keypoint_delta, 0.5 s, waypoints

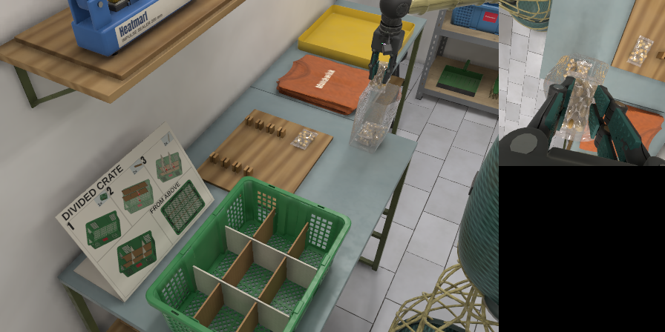R 398 844 1272, -1 100 0, -86 -1 52, 32. Camera 1134, -1 70 71, 100 2 0

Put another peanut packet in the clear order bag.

R503599498496501504504500499
